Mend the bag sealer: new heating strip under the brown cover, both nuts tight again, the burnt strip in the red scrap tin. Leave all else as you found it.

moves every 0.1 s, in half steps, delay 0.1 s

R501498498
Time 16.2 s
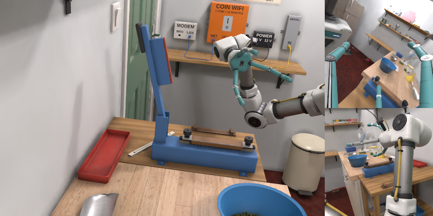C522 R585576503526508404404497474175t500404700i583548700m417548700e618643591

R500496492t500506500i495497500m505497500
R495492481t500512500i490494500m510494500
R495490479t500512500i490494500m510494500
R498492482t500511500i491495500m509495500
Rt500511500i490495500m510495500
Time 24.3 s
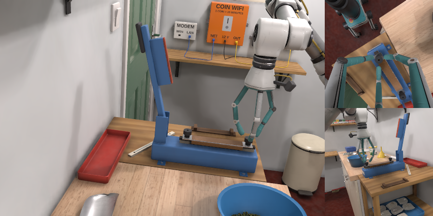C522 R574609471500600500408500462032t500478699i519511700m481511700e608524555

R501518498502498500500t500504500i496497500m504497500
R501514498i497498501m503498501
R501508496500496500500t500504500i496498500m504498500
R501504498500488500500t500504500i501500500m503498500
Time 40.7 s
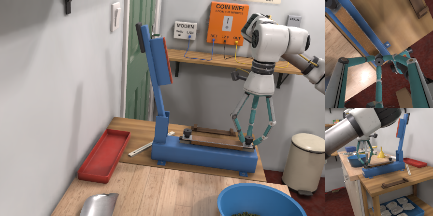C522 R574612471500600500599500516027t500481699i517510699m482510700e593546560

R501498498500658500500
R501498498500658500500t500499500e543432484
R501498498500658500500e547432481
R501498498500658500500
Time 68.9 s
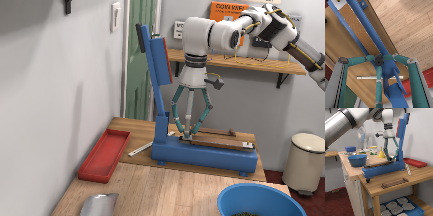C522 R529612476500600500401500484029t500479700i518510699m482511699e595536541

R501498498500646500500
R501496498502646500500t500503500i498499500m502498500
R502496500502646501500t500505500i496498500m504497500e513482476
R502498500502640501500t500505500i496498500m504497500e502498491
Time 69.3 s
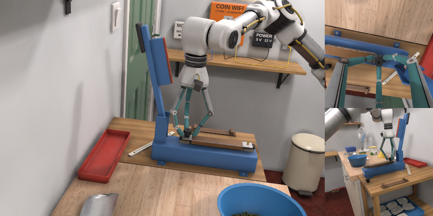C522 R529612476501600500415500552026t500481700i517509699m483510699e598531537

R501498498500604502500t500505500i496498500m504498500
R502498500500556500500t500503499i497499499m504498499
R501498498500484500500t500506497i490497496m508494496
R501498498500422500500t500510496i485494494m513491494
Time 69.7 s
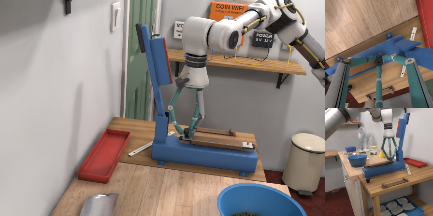C522 R529612476500600500453500588021t500484700i515507700m486509700e599530535

R501498498500380500500t500510496m513491494e470542530
R502498500500360500500m514492495
R502496500500354500500i488493496m515493495e474544529
R502498500500352500500m515494495
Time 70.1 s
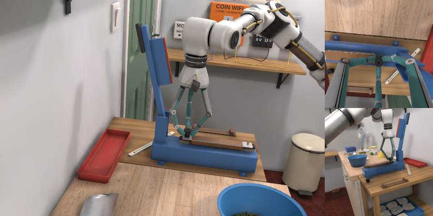C522 R529612476500600500410500543019t500485699i513508699m485507699e596535540

R502496500500352500500m515493495e476544522
R502498500500352500500
R500498500500352500500e474544512
R500496498500352500500e481534506
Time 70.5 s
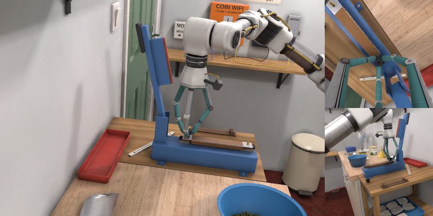C522 R530612476500600500407500463019t500484699i514507699m486508699e592542544

R500496498500352500500e484528504
R501498498500352500500
R501498498500352500500e483536506
R501498498500352500500
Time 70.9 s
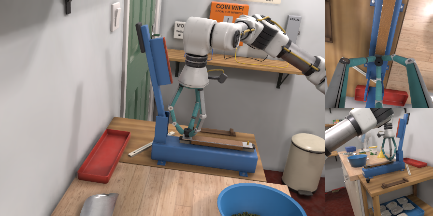C522 R530612476500600500473500404019t500484699i514507699m486508699e589548547

R501498498500352500500e484534502
R501496498500352500500
R501496496500352500500
R501498496500350500500e485536497
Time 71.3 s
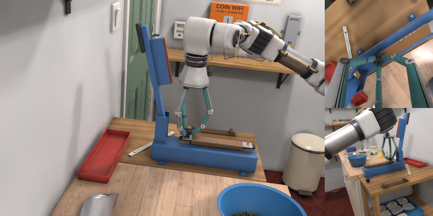C522 R530612476500600500543500410019t500484698i514507699m486508699e587552547

R501498496500350500500
R501496496500350502500e489528498
R501498496500352502500
R501496498500360500500
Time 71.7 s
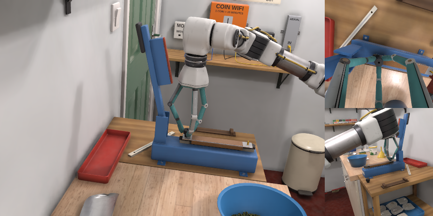C522 R529612476500600500596500471019t500485698i514507699m486508699e585558547

R501498498500398500500e493518497
R503498497500442500500t500509498i486494495
hold
hold
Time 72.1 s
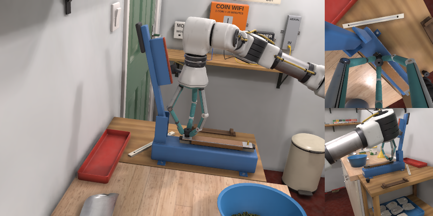C522 R529612476500600500597500524019t500484699i514508699m486508699e584561547

hold
hold
R501498498500502500500t500505499i493497498m508497498
R501498498500512500500t500501500i499500500m500500501
R501498498500550500500t500499500i501501500m499500500
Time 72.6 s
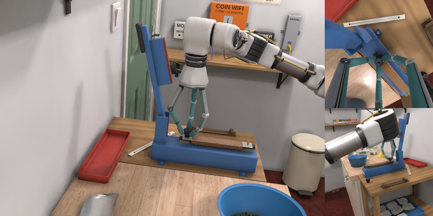C522 R529612476500600500597500526019t500484699i514508699m486508699e584560548

R501498496502592500500t500498500i501501500m499501500
R501498498502624500500t500498499i501501499m498501499e508480498
R501498498502638500500t500498500i501501500
R501498498500644500500i501501500
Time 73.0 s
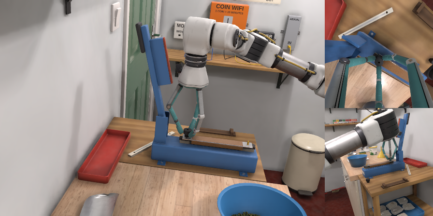C522 R529612476500600500599500486024t500482699i516509699m484509700e584559547

R501498498500646500500t500499500m499500500e512470497
R501498498500648500500t500499500i501501500m499501500
R501496498502648500500
R503498497502646500500e511472493
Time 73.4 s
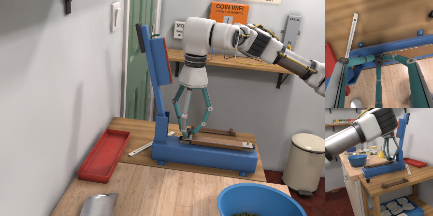C522 R529612476500600500559500419027t500480699i517510699m483510699e586554547

R501498498500646500500
R501498498500646502500t500499500e513470493
R501496498500646502500e514466489
R503496497500646500500
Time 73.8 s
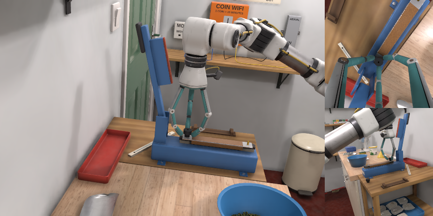C522 R529612476500600500481500402028t500480699i518510699m482511699e588549546

R503500497500646500500e517464484
R500500500500648500500
R502498500500648500500e520460479
R501496498500648500500
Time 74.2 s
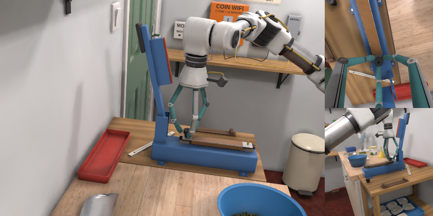C522 R529612476500600500411500455028t500479699i518510699m482511699e592541543

R501496498500646500500e521464477
R501498498500646500500
R501498498500646500500t500502500i498499500m502499500e521464468
R501498498500646500500t500504500i496498500m504498500
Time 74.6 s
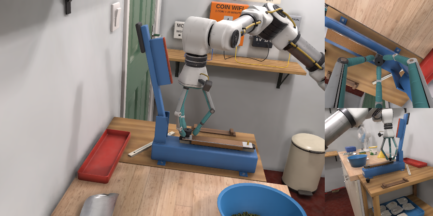C522 R529612476500600500403500525028t500479699i518510699m482511699e595536541

R501498498502640500500m504498500e526466463
R501498498500604500500t500504500i496498500m504498500
R501498498500556502500t500504500i501501500m499500500
R501498498500482502500t500503499i496498498m504496498
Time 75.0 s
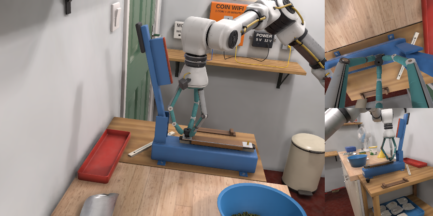C522 R529612476501600500447500585022t500483699i515508699m485510700e599530535

R501498498500420500500t500506498i490495497m510492496e480528521
R500498500500378500500t500509496i485492494m515491494
R501498498500360500500i487491495m516494495e470544530
R501498498500354500500t500509497i489492496m516496495
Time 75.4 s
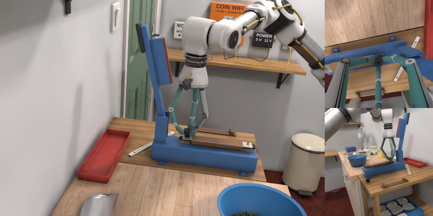C522 R529612476500600500427500568019t500484699i513508699m485507699e598532538

R501498498500354500500e472544523
R501496498500352500500m516496495
R501496498500352500500i488492495e473546518
R501498498500352500500e475546518
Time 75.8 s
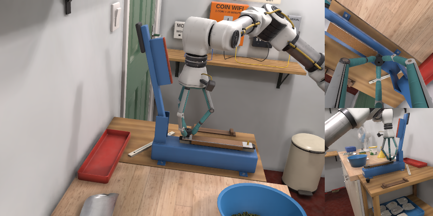C522 R530612476500600500400500493019t500484698i514508699m486507699e594539542

R501498498500352500500
R501498498500352500500e476544510
R501498496500352500500
R501498496500352500500i487492495m515496495e482536504
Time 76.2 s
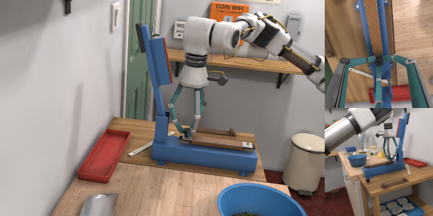C522 R529612476500600500437500422019t500484698i514508699m486508699e590546546

R503498497500352500500
R503498497500352500500
R503498497500352500500e484536502
R503496497500352500500
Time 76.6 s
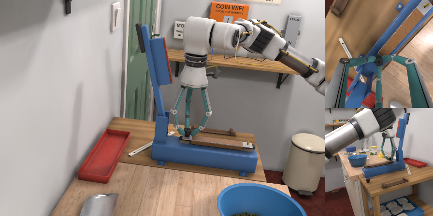C522 R529612476500600500514500401019t500484698i514508699m486508699e587551547

R503496497500350500500
R501498498500350500500e487532497
R501498498500352500500
R503496497500352502500
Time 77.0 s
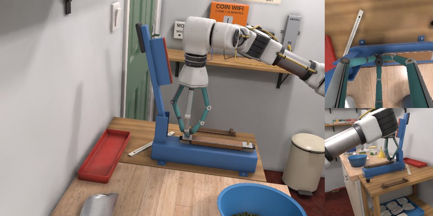C522 R529612476501600500582499443019t500484698i514507699m487508699e585557547

R503498497500360502500e494516499
R502498500500396500500i486493495m515497495
hold
R502498500500476500500
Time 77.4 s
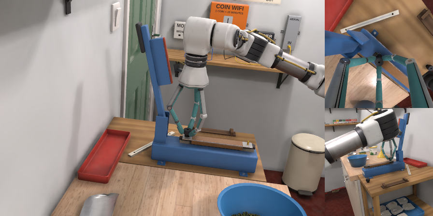C522 R529612476500600500599500516019t500484698i514508699m487508699e584560547

hold
hold
hold
R502498500500502500500t500504499i493496498m507498498
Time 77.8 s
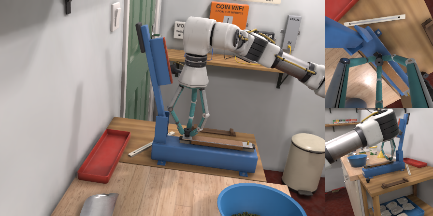C522 R529612476500600500597500526019t500485698i514508699m487509699e584560548

R502498500500512500500t500499500i500500501m500500501
R502498500500550500500i501501500m499501500e504488499
R501498498502592500500t500499500i501501500m499501500
R501498498502626500500t500499500i501501499m499501499
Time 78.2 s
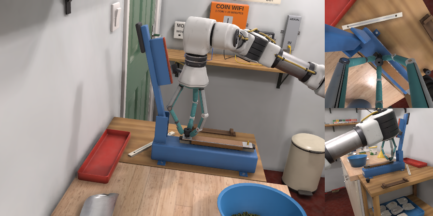C522 R529612476500600500599500512022t500482699i516508700m485510699e584559548

R501498498500640500500e510474498
R503498497500644502500
R501496498500646502500i501501500m499500500e511470495
R501496498500646500500
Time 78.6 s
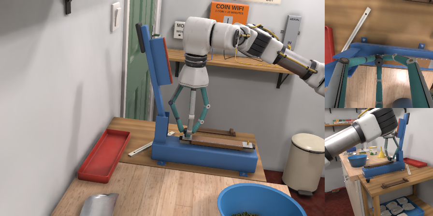C522 R529612476500600500580500440024t500482699i516509699m484510699e586555547

R501498498500646500500e512468491
R501498498500646500500t500499500m499500500
R503498497500646500500t500498500e513464487
R501498498500648500500m499500501
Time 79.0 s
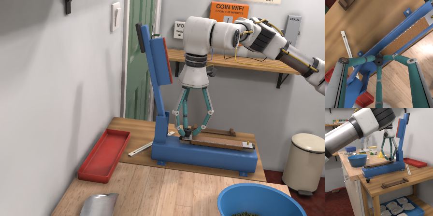C522 R529612476500600500502500400026t500481699i517510699m483510699e589548546

R501498498500648500500t500499501m499500501e515466484
R501498498500646500500i501501501
R501498498500646500500e515464478
R501498498500646500500
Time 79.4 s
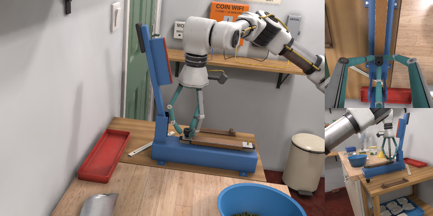C522 R529612476500600500436500423028t500480700i518510699m482510700e591543545

R501498498500646500500e521462477
R501498498500646500500
R501498498500646500500e521462468
R501498498502648500500
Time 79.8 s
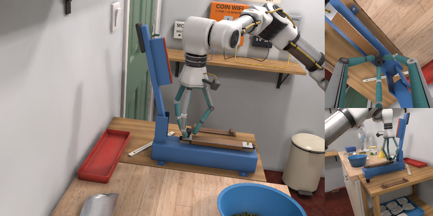C522 R529612476500600500400500494029t500480700i518511700m482510700e595537541

R501496498502648501500t500504500i497498500m503498500e524464464
R502496500500646502500t500506500i495497500m505497500
R502498500500640502500t500506500i495497500m505497500e510484479
R501498498500604500500t500502499i498499499m502499499
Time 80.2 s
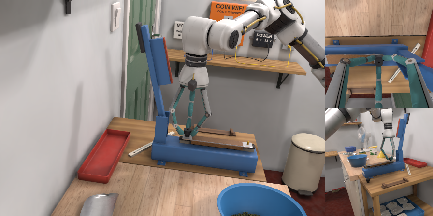C522 R530612476500600500427500569022t500483700i515509700m485509700e599530536

R500500498500556500500t500506498i492497497m507495497
R500498498500482500500t500508497i489496496m510493496
R502498500500420500500e480526519
R502498500500378500500m510493496
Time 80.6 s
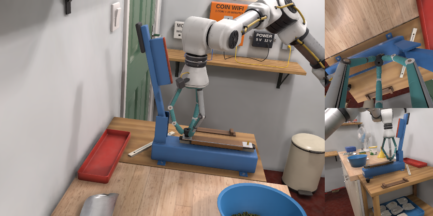C522 R529612476500600500446500584019t500485699i514508699m485509700e599530535

R502496500500360500500m511494496
R502498500500354500500t500508497m512494495e470546530
R502498500500354500500i490495496
R502498500500352500500t500509497i489495496m513494495e476542522
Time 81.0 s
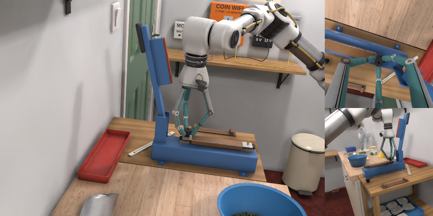C522 R529612476500600500403500524019t500484699i514508699m485508699e595536540

R502496500500352500500t500510497i488495496m514493495
R500496500500352500500e475544514
R500496498500352500500m515493495
R500496498500352500500e483532506
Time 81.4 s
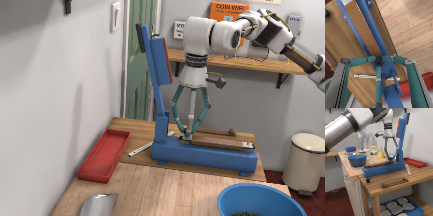C522 R530612476500600500416500445019t500485699i513508699m486508699e592542544

R500496498500352500500
R501496498500352500500e487530505
R500498498500352500500i487495495m514492495
R501498498500352500500e482538504
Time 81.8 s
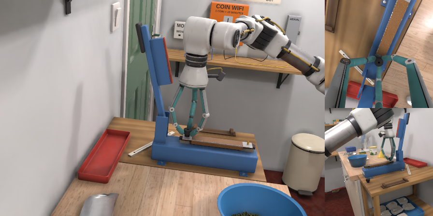C522 R530612476500600500483500401019t500485699i514508699m486508699e589547546

R501496496500352500500
R501496496500352500500e486534501
R501498496500352500500
R501496496500350500500e487530497
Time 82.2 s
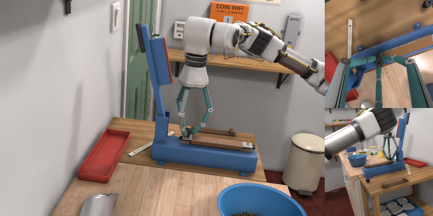C522 R529612476500600500569500427019t500485699i513508699m486508699e586554547

R501498496500350500500
R503496495500350500500e489530498
R503498495500360500500
R503496495500398500500
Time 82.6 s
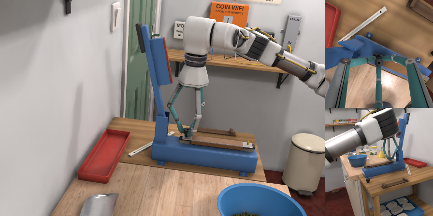C522 R529612476500600500600500501019t500485699i513508699m485508699e584559547

R503496495500442500500
hold
hold
hold
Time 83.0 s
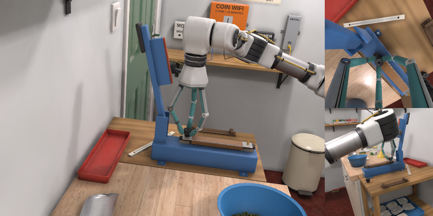C522 R529612476500600500597500526019t500485699i513508699m486508699e584560547

Rm515493494
Rt500505499i493497498m508496498
R503498497500504500500t500499500i499500500m500499500
R503498497500530500500i501501500m499500500e502492500
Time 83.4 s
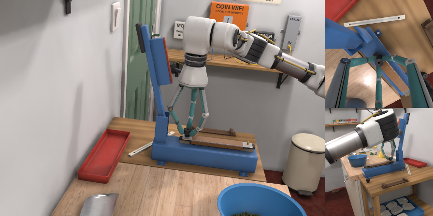C522 R529612476500600500597500526020t500484699i514508699m485508700e584560547

R503498497500572500500t500499500i501501500m499501500
R501498498500612500500t500499500i501502500m498501500
R501498498500634500500t500498500i501501500m498501500e508476498
R501498498502642500500t500498500
